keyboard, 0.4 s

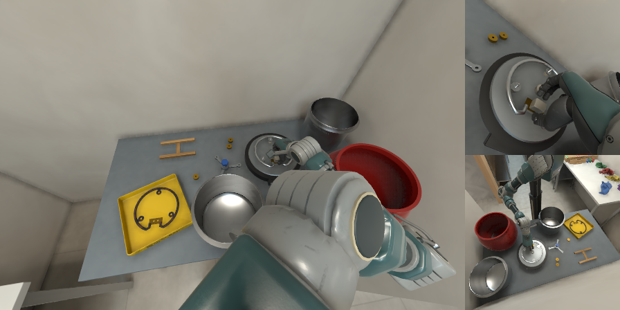R 199 635 414, 0 100 0, -12 0 99, 34, tips 15 22 124, 24 71 125, 7 71 125, -10 40 61, -21 40 55. Base. Head -48 56. Camera 734, 0 83 56, 100 0 0

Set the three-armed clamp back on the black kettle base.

> a4 r38 w2 z15 thumb 0 -8 0 index 0 8 0 middle 0 9 0 ring 0 0 2 little 0 0 2
